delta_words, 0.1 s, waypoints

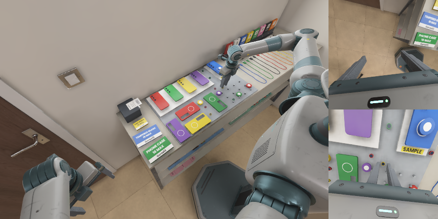R 373 825 774, 0 100 0, 82 0 57, 26. L -282 613 73, 0 100 0, 59 0 81, 128. Base. Camera 866, -5 82 57, 100 6 0

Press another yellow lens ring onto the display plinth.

R down 18 tipaway 0 L right 0 tipaway 0 B500500500
